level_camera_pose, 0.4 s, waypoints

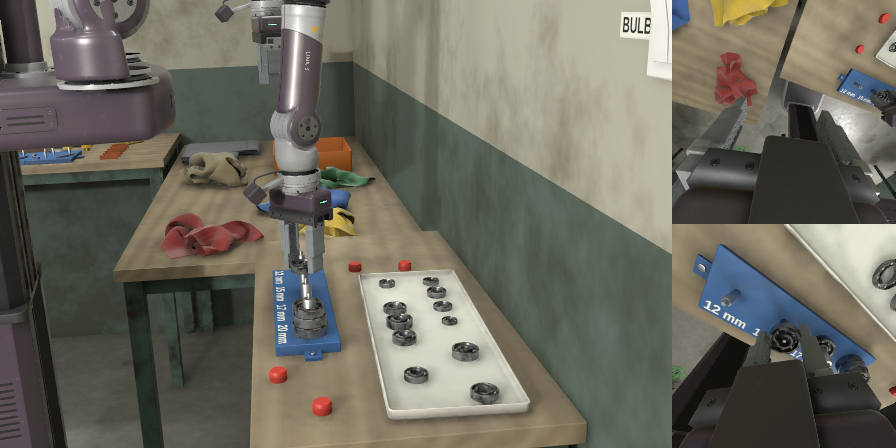R -68 403 1169, 0 100 0, 78 0 -62, 40. L -133 140 1511, 0 100 0, 27 0 -96, 94. Base. Camera 473, -1 28 96, 100 4 0
R483601542500600500578500438040 L467535628500600500527500404094 B500500500

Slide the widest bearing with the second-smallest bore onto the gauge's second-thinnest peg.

R483602542500600500578500438029 L467535628500600501527500404094
